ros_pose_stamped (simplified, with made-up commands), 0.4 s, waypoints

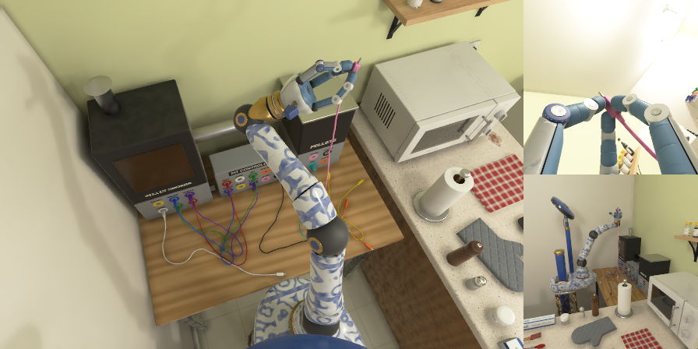R 435 -144 858, -24 -80 56, -16 -53 -83, 10, tips 0 -16 147, 12 2 146, -11 3 146. Base. Camera 9 180 1335, 47 -15 -87, -32 -95 -1
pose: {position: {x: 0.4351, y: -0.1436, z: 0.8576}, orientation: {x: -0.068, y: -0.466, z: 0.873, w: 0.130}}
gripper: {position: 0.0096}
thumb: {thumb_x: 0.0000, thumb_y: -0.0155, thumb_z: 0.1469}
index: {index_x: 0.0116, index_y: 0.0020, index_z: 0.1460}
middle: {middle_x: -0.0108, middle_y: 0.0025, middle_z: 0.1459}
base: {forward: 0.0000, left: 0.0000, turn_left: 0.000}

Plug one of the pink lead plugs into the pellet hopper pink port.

pose: {position: {x: 0.4472, y: -0.0912, z: 0.8512}, orientation: {x: -0.030, y: -0.469, z: 0.880, w: 0.060}}
gripper: {position: 0.0000}
thumb: {thumb_x: 0.0000, thumb_y: -0.0149, thumb_z: 0.1469}
index: {index_x: -0.0044, index_y: 0.0009, index_z: 0.1384}
middle: {middle_x: 0.0047, middle_y: 0.0006, middle_z: 0.1382}
